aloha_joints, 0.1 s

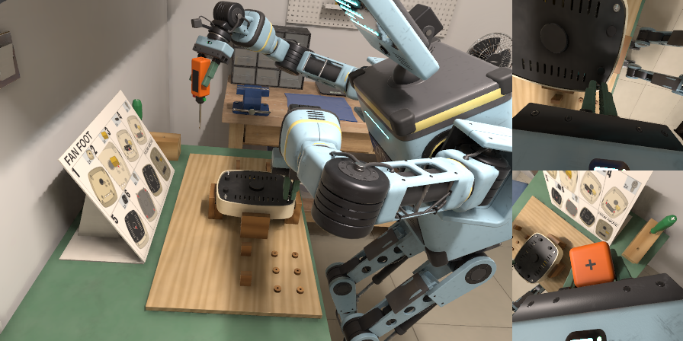R joints 121 48 -62 86 -86 86 -7, 620 -257 1104, 38 39 -84, 72 -70 0, 42. L joints 126 30 -92 125 -85 82 0, 378 67 928, 0 -9 -100, -100 6 -1, 8. Torso joints 379. Base. Camera 572 849 1450, -11 -86 -50, -99 8 9
[2.198, 0.532, -1.610, 2.176, -1.481, 1.435, 0.006, 0.07, 2.108, 0.837, -1.089, 1.502, -1.510, 1.507, -0.117, 0.38, 0.379, 0.000, 0.000, 0.000]

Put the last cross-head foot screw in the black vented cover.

[2.195, 0.535, -1.611, 2.175, -1.484, 1.435, 0.001, 0.00, 2.110, 0.837, -1.088, 1.503, -1.509, 1.508, -0.116, 0.29, 0.379, 0.000, 0.000, 0.000]
